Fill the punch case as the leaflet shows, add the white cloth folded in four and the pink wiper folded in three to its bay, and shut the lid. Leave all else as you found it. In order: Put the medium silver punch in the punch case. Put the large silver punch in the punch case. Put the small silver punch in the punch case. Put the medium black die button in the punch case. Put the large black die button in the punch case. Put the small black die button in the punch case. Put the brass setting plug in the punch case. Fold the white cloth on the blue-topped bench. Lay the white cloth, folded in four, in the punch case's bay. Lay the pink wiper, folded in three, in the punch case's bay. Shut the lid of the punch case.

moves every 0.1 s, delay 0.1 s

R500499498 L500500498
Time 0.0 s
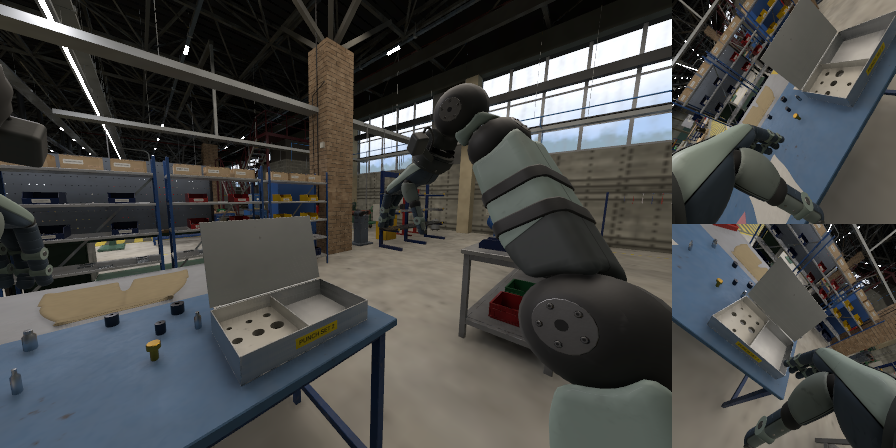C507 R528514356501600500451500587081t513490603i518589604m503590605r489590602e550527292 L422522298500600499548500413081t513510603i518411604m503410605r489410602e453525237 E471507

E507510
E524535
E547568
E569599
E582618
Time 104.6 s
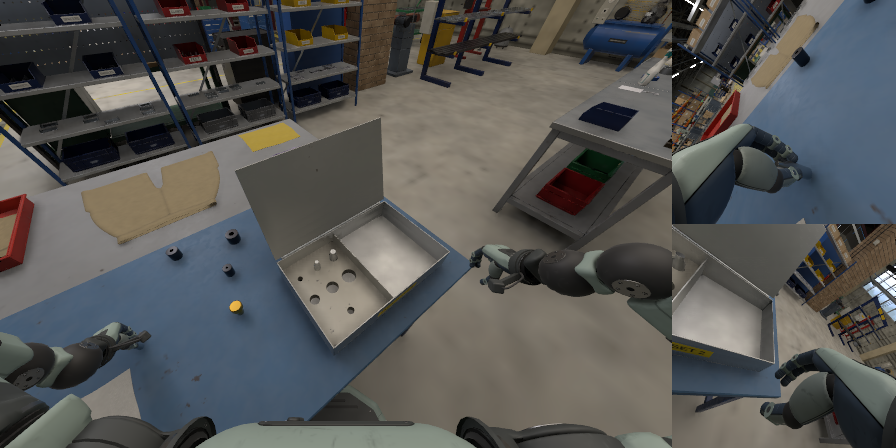C549 R585622318500600500500500600031t512517605i520561605m506561605r492534555e625575242 L368660289500600503571501430007t513470605i520453605m505448606r492465548e384544262 E500549

L500470500r500499499
L500458501
L502454501t499490497e534460504
L507455504499501500500t500488497e541463510
L514461510499503500500t500487496i499504499m500508497e542468510
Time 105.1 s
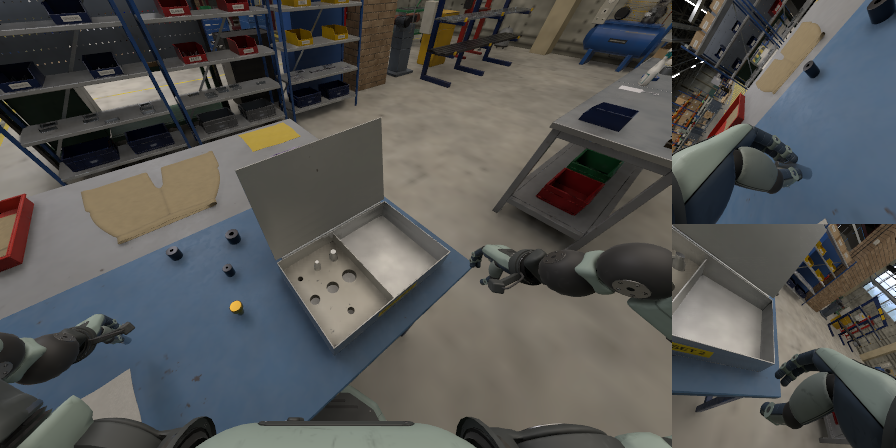C549 R585622318500600500500500600031t512517605i520561605m506561605r492534555e625575242 L368645289500600503571501430007t513470605i520453605m505448606r492464547e394530263 E500549

L527475522500506500500i499504498m500508496e536479512
L539490531500508500500m500509496e532490518
L545497534500510500500e532496524
L546499534500510500500e534498525
L548499533500511500500e537499523
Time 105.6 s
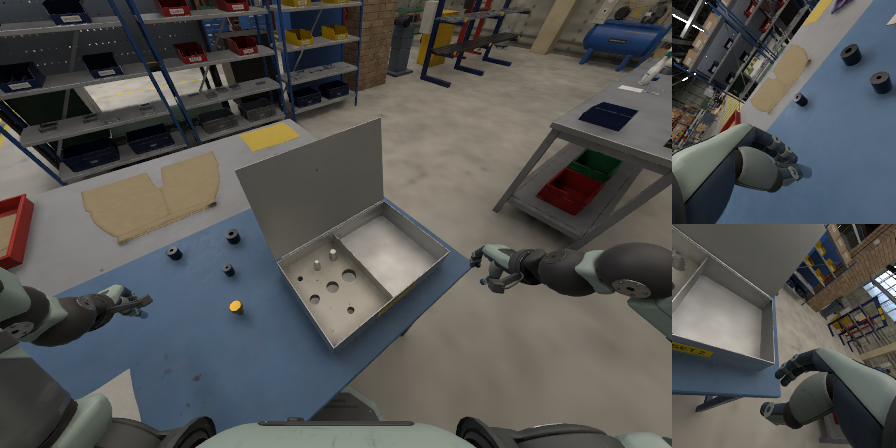C549 R585622318500600500500500600031t512517605i520561605m506561605r492534555e625574242 L384633301500600501563501422007t513470605i519453605m505448606r492464547e414520272 E500549

L548499531500511500500e540501521
L549499529501511499500e542501518
L551499528501511499500e543502514
L552498525500511500500
L553498522500511500500
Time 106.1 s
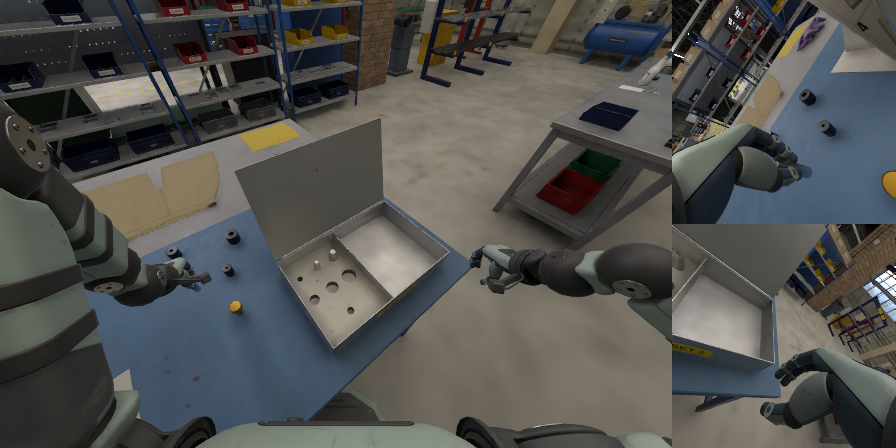C549 R585622318500600500500500600031t512517605i520561605m506561605r492534555e625575242 L409633317500600501546501411007t513470605i519453605m505448606r492464547e435520282 E500549

L554499519501511499500e536501501
L555498516501511499500e534501498
L555498513500511499500e530500495
L555499510500511500500e517499495
L555498509500511500500e507499496
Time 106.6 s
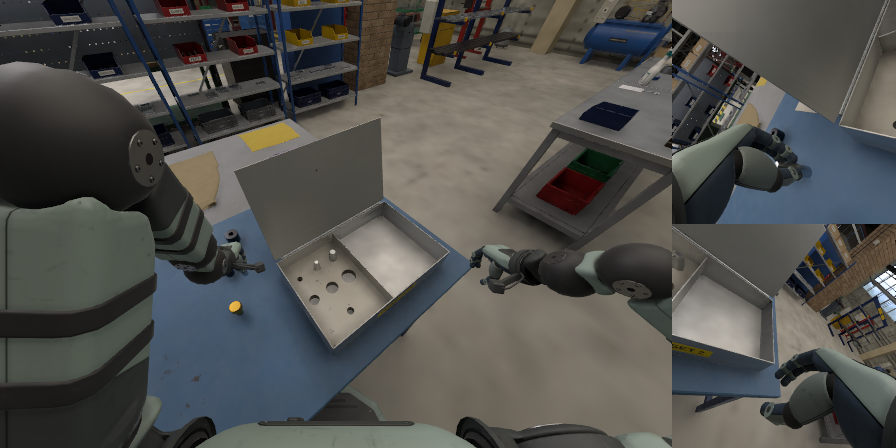C549 R585622318500600500500500600031t512517605i520561605m506561605r492534555e625575242 L438633327500600500527500404007t513470605i519453605m505448606r492464547e456520282 E500549

L555498509500511499500e505500499
L552500511500511499500e504505504
L546505511500510500500e500510511
L530515508500507500500t499487495e502517518
L514526503e506523521
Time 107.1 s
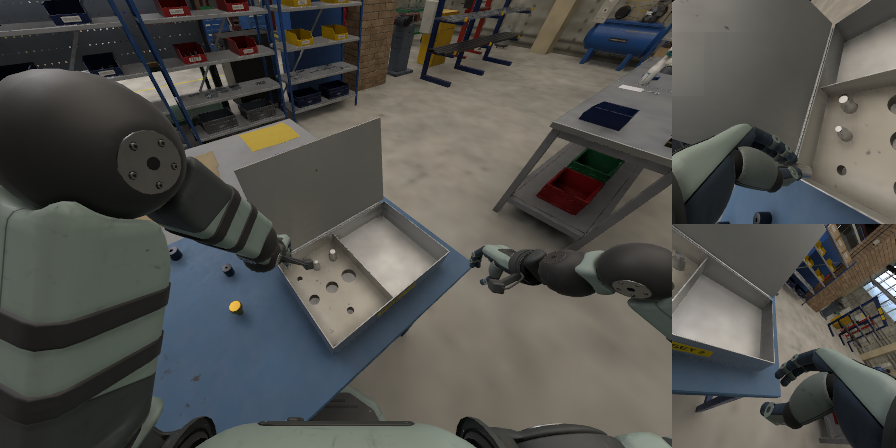C549 R584622318500600500500500600031t512517605i520561605m506561605r492534555e624574242 L466633333499600500507500400007t513470605i519453605m505448606r492464547e458522283 E500549

L503528500e501524521
L499523498e494521519
L498512498e493512512
hold
L499499499
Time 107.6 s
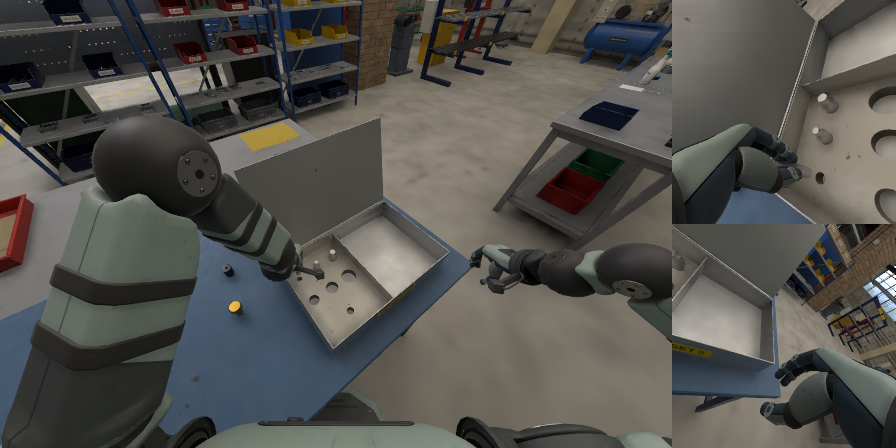C549 R584622317500600500500500600031t512517605i520561605m506561605r492534555e625574241 L470645333500600500504500400007t513470605i519453605m505448606r492464547e458532292 E500549

hold
hold
hold
hold
hold
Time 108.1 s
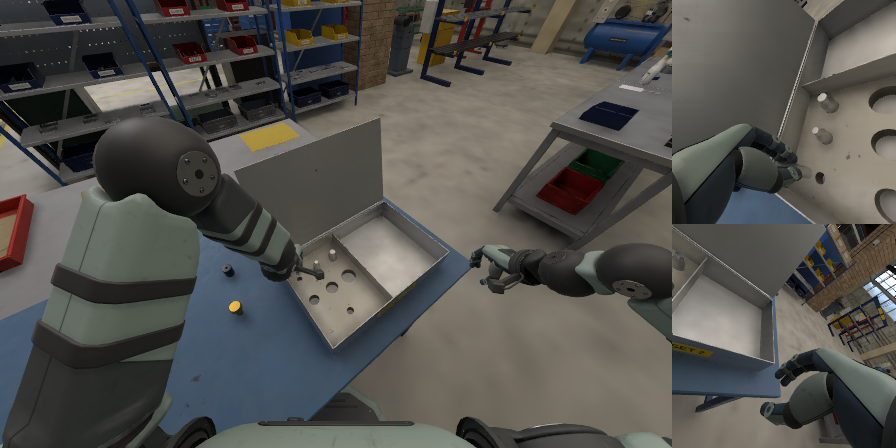C549 R584622318500600500500500600031t512517605i520561605m506561605r492534555e624575242 L470645334500600500504500400007t513470605i519453605m505448606r492464547e457532292 E500549

hold
L498499498t499488496i500503499
hold
hold
hold
L500508498501500502500
